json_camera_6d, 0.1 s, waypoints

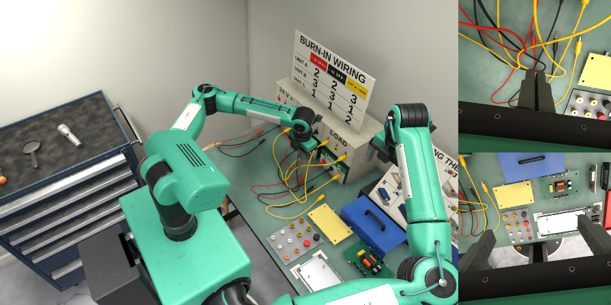R 450 54 965, 7 66 74, 50 62 -60, 110. L 289 13 1320, 16 61 78, 53 61 -59, 2. Base. Camera 2004, -7 -66 -75
{"right": {"position": [0.450, 0.054, 0.965], "rotation": [0.863, -0.416, 0.288, 0.501, 0.622, -0.602], "gripper": 0.110}, "left": {"position": [0.289, 0.013, 1.320], "rotation": [0.834, -0.504, 0.227, 0.529, 0.611, -0.588], "gripper": 0.002}, "base": [0.000, 0.000, 0.000]}

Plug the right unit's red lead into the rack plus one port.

{"right": {"position": [0.451, 0.054, 0.965], "rotation": [0.863, -0.416, 0.287, 0.500, 0.622, -0.602], "gripper": 0.110}, "left": {"position": [0.297, 0.025, 1.333], "rotation": [0.802, -0.562, 0.204, 0.564, 0.597, -0.571], "gripper": 0.003}, "base": [0.000, 0.000, 0.000]}
